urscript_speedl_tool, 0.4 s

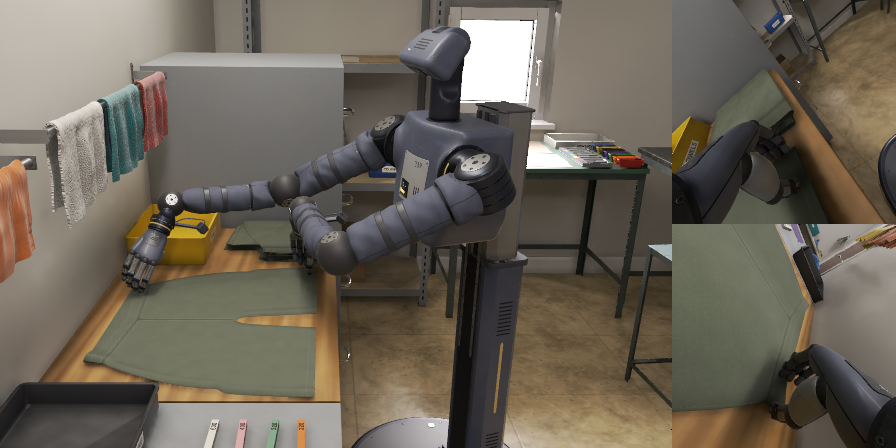R -492 713 1557, -38 93 -2, -1 -3 -100, 38, tips 15 20 124, 21 73 125, 4 74 125, -12 74 122, -28 76 109. L -64 712 1681, 0 100 0, 1 0 -100, 38, tips 15 -21 125, 21 -73 125, 4 -73 125, -12 -74 122, -27 -76 109. Base. Camera 731, 0 33 94, 100 -1 0

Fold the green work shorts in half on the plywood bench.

speedl(in_tool([0.000, 0.000, 0.005, 0.00, 0.00, 0.00]), a=5) # right
rq_move(160) # right
set_thumb([0.001, 0.014, -0.003]) # right
set_index([0.002, -0.005, -0.002]) # right
set_middle([0.000, -0.004, -0.001]) # right
set_ring([0.000, -0.013, 0.000]) # right
set_little([0.000, -0.011, 0.000]) # right
speedl(in_tool([0.000, -0.001, 0.004, 0.00, 0.00, 0.00]), a=5) # left
rq_move(169) # left
set_thumb([0.001, -0.013, -0.001]) # left
set_index([0.000, 0.008, 0.000]) # left
set_middle([0.000, 0.005, 0.000]) # left
set_ring([0.000, 0.011, 0.000]) # left
set_little([0.000, 0.008, 0.000]) # left
set_base([0.000, 0.000, 0.000])
